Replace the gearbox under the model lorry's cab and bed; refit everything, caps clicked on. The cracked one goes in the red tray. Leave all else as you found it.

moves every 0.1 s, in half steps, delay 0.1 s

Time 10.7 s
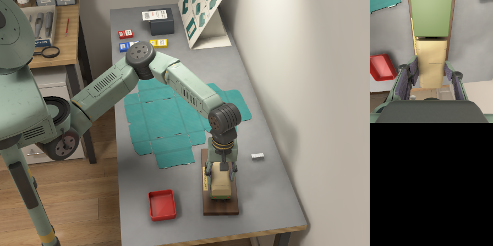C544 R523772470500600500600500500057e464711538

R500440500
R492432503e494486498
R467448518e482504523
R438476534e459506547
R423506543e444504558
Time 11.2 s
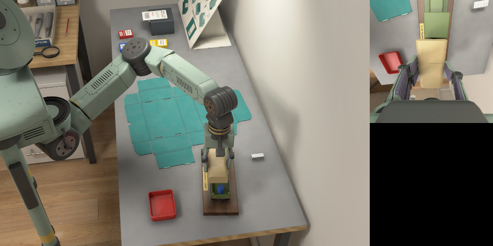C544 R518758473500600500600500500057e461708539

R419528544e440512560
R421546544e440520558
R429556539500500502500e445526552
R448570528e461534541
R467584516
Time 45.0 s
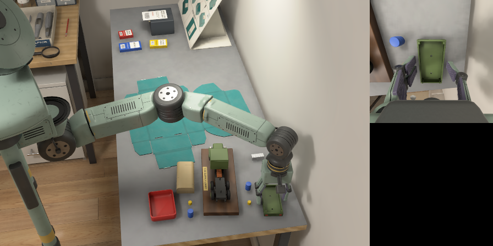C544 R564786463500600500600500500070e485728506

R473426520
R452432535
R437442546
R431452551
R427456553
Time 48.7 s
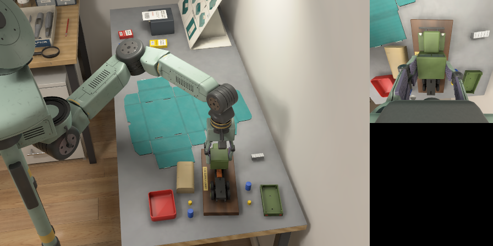C544 R523773492500600500600500501057e454716550

hold
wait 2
R500482500
R500462500
R500440500
R508430499
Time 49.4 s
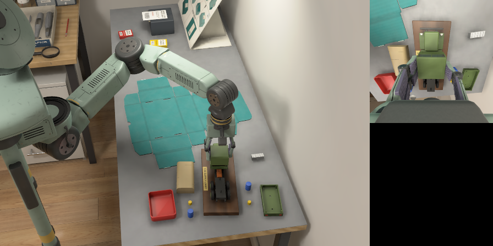C544 R523767492500600500600500501057e454714550

R538450497
R574480495
R592512494
R592532492
R590542492500500498500
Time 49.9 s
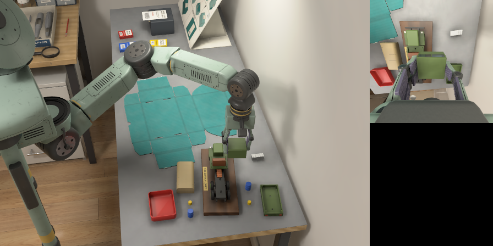C544 R539760491499600500600501501057e462711540

R590548494
R586560494
R572568495
R546574497
R520574499
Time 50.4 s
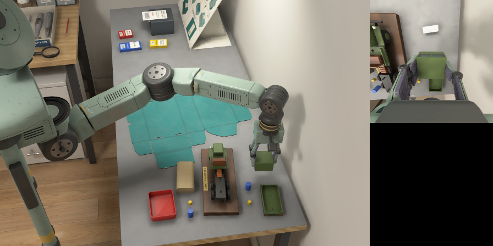C544 R560775489499600499600501501057e477721524

R504560502500502498500
R500542502
R500520500
R500508498
hold
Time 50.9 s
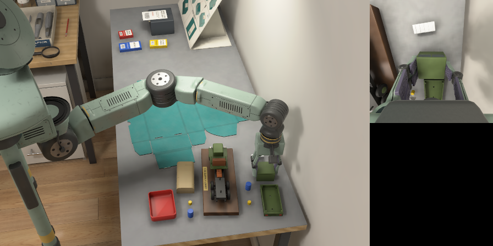C544 R562786489500600500600500500057e478728524

hold
R500502500500500500513
hold
hold
hold
hold
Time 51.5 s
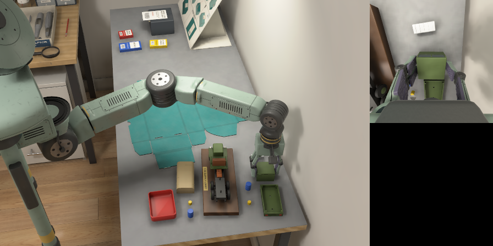C544 R562787489500600500600500500069e478728524

hold
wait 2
R500482500
R500462500500500500484
R496436500
R488422499
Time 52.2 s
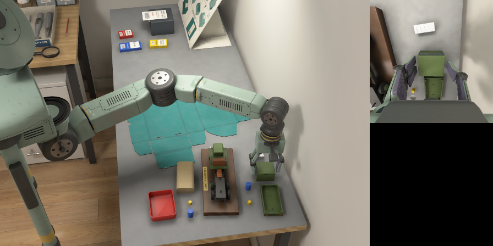C544 R562783489500600500600500500070e478726523

R460426501
R430436503
R410450506
R404462505
R398470505
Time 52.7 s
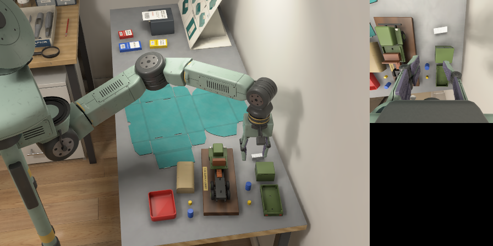C544 R548765490501600500600499500054e469715533

R400478503
R414502502
R438528502
R466540502
R488538501
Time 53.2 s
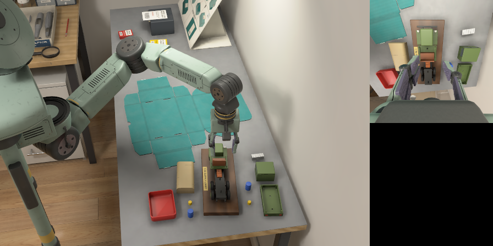C544 R525763490501600500600499500054e455711547

R498524500
hold
hold
hold
hold
R500510500500498500500
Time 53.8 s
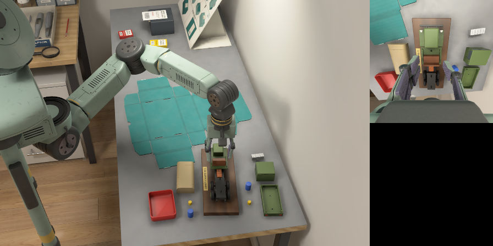C544 R523768490500600500600500500054e455714549

R500520500
R500526500
R498524500
R498518502
R500512502
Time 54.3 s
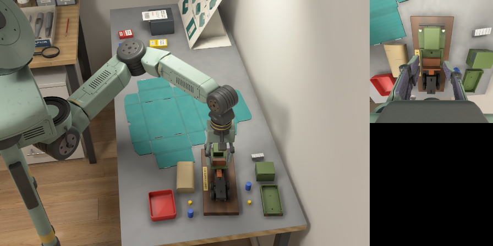C544 R523773490500600500600500501054e455716549

R502506500
hold
hold
R500500500500500500483
hold
hold
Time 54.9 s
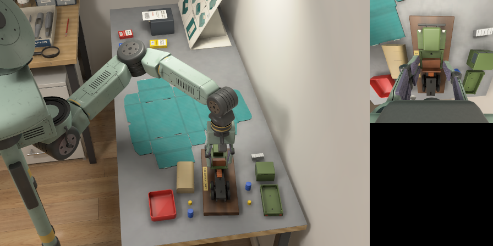C544 R523774491500600500600500501054e455717550

hold
hold
hold
R500500500500500500494
hold
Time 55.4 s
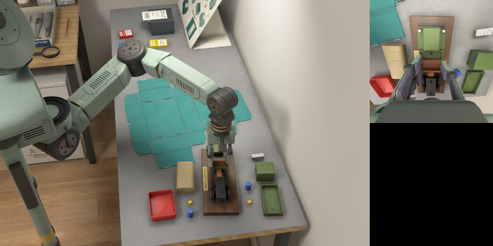C544 R523774491500600500600500501042e455717550

hold
hold
hold
R500482500
R500462502
R501448520
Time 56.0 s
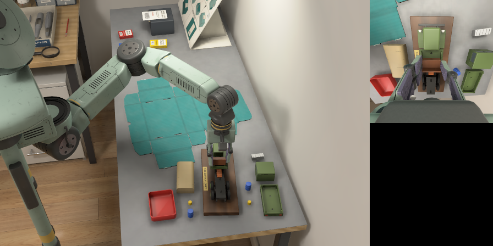C544 R523772491500600500600500501041e455716549

R503446542
R505468572
R508498594
R509520604
R509532602
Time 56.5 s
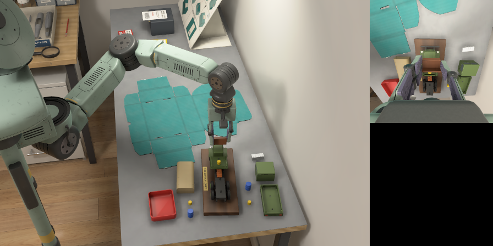C544 R525764508500600499600500501041e449713553

R508548592500502500500
R507564574
R503578542
R501582514
R500564500
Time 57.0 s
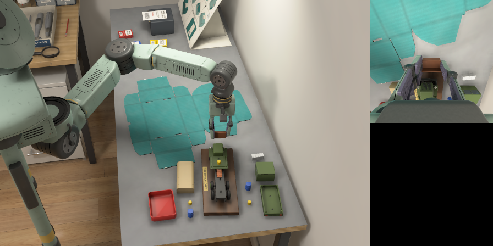C544 R526781526499600499600501500041e443722560

R500544498
R500520498
hold
R500502500
hold
R500502500500500500512
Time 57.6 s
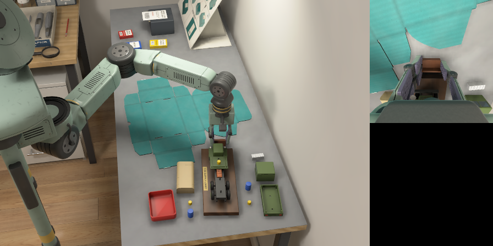C544 R526788526500600500600500500041e443727561

hold
hold
hold
hold
hold
R500482500
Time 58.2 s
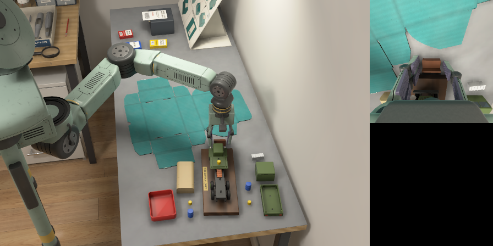C544 R526789526500600500600500500054e443727561

R500460500500500500464
R500436498
R499422490
R497424462
R495436432
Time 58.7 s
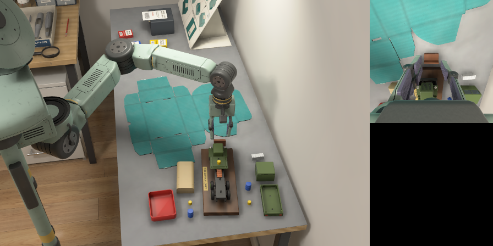C544 R526776525500600500600500500040e443721560

R492450410
R491464402
R491474398
R491486402500498500500
R494512420
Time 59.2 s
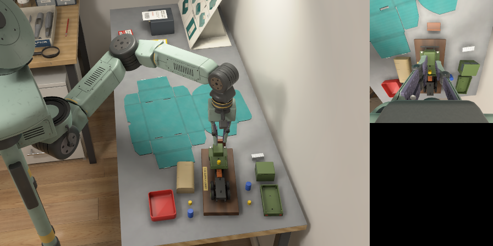C544 R524764502500600500600500500018e450713552

R496538446
R498546476
R499540492
R500520500
hold
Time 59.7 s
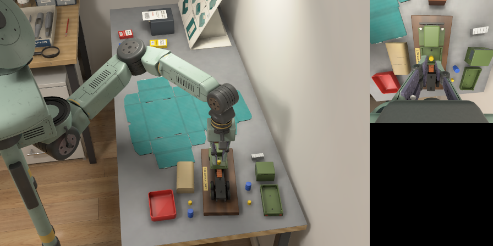C544 R523771489500600500600500501018e455715549

R500500502
hold
hold
R500508500
R500516500
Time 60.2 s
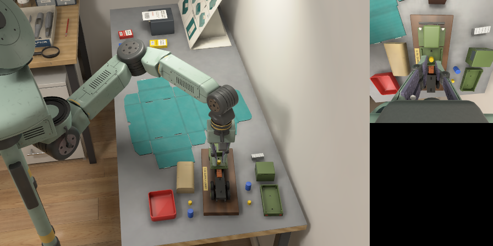C544 R523772490500600500600500501018e455715549

R500516500500502500500
R500512500
hold
hold
R500500500500500500482
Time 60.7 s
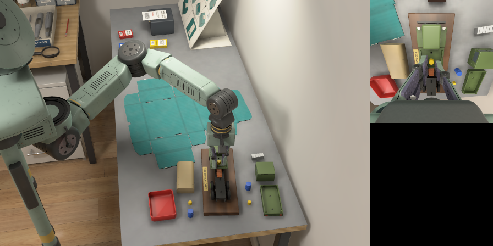C544 R523775490500600500600500500018e455717549

hold
hold
hold
hold
hold
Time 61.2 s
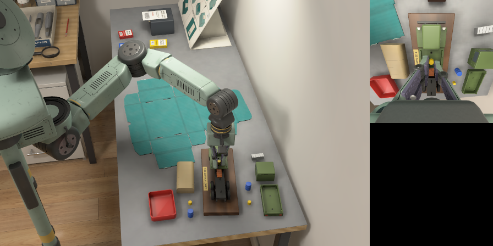C544 R523775490500600500600500500011e455717549

hold
hold
hold
hold
R500500498508500499500
